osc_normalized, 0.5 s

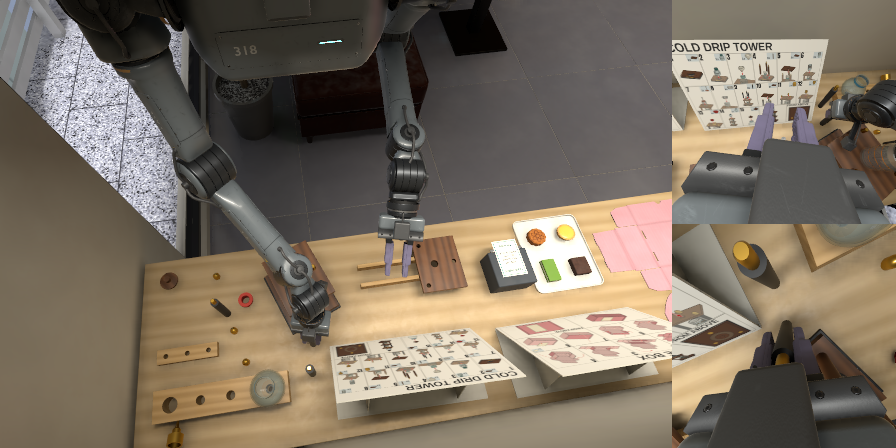R 436 -45 104, 25 -7 -97, -26 -97 0, 25. L 358 167 357, 79 -18 -59, -26 -96 -5, 26. Base. Camera 604 -8 1164, -42 7 -90, 15 99 0

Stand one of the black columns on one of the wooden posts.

[-0.017, -0.004, 0.316, 0.000, 0.000, 0.000, 0.68, 0.000, 0.000, 0.000, 0.000, 0.000, 0.000, 0.44, 0.000, 0.000, 0.000]
